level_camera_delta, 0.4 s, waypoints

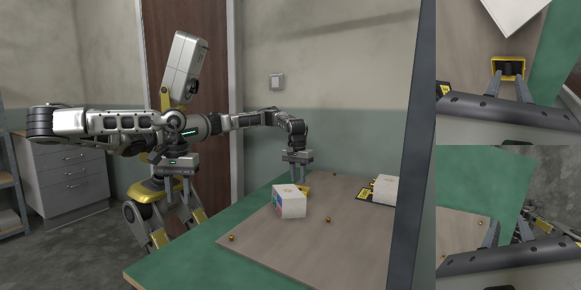R -114 280 637, 0 100 0, -97 0 23, 36. L 307 359 962, 6 100 -3, -69 6 72, 29. Base. Camera 434, -1 21 98, 100 3 0

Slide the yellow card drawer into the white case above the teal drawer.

R500500500 L488488508499570479540
